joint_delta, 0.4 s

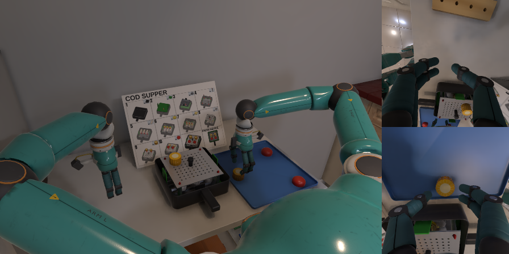R joints 107 75 -87 112 -81 79 68, 460 -230 67, 0 0 -100, -99 16 0, 52, tips 0 -35 145, 12 34 147, -12 34 147. L joints 133 73 -107 98 -64 80 41, 501 238 164, 0 -1 -100, 100 -8 0, 24, tips 0 20 145, 12 -20 147, -12 -20 146. Torso joints 438. Base. Camera -96 362 712, 71 -47 -52, -55 -83 0

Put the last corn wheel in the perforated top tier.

R466486488496466469506501t500500500i500501500m500501500 L500500500500500500500501t500500500i500500500m500501500
